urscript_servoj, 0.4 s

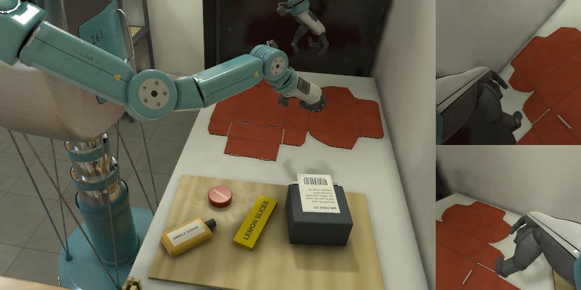R joints 57 -6 -51 55 27 -55 58, 602 96 128, -7 48 -88, 100 -3 -9, 42, tips 15 8 117, 15 86 119, 6 44 74. L joints 71 47 -72 49 83 -48 -9, 618 444 129, -9 1 -100, -99 12 9, 42, tips 15 -8 118, 15 -86 118, 6 -44 74. Torso joints 367. Base. Camera 548 -770 675, -15 76 -63, 98 19 -1
servoj([0.9934, -0.1001, -0.8844, 0.9584, 0.4757, -0.9649, 1.0145]) # right
rq_move(145) # right
set_thumb([0.015, 0.008, 0.117]) # right
set_index([0.015, 0.086, 0.119]) # right
set_middle([0.006, 0.044, 0.074]) # right
servoj([1.2472, 0.8254, -1.2579, 0.8558, 1.4468, -0.8436, -0.1567]) # left
rq_move(145) # left
set_thumb([0.015, -0.008, 0.118]) # left
set_index([0.015, -0.086, 0.118]) # left
set_middle([0.006, -0.044, 0.074]) # left
set_torso([0.367])
set_base([0.000, 0.000, 0.0000])

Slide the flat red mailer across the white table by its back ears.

servoj([1.0791, -0.1701, -0.9607, 0.7611, 0.5557, -0.8383, 1.0334]) # right
servoj([1.2480, 0.8265, -1.2611, 0.8602, 1.4390, -0.8408, -0.1502]) # left
rq_move(144) # left
set_base([0.000, 0.000, -0.0001])
